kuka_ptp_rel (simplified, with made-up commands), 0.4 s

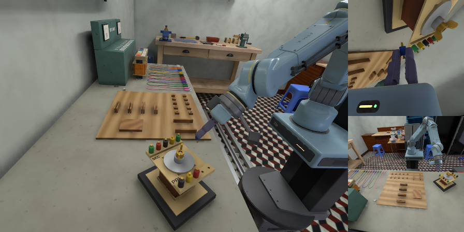R joints -43 43 -24 86 -158 -15 -125, 692 302 126, 65 15 -75, 40 77 50, 10. Torso joints 445. Base. Camera 807 643 377, -11 -85 -51, -99 7 9

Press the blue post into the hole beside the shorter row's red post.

PTP_REL {A1 -14.49, A2 11.03, A3 -19.81, A4 -16.58, A5 6.65, A6 -17.21, A7 -12.76}
GRIP(0.0)
